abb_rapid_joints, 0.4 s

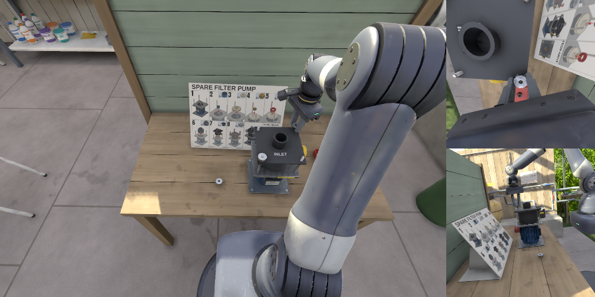R joints 11 34 82 0 65 -123, 518 -85 260, -1 1 -100, 92 38 -1, 25. Torso joints 503. Base. Camera 14 156 799, 59 2 -81, 4 -100 0
MoveAbsJ [10.7,33.9,81.9,0.3,64.8,-123.3], vmax, fine, tool0;
g_MoveTo 25.0;
Set_torso [503.4];
Set_base [0.0,0.0,0.0];

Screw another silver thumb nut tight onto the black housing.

MoveAbsJ [10.6,34.2,82.0,0.2,64.2,-81.1], vmax, fine, tool0;
g_MoveTo 0.2;
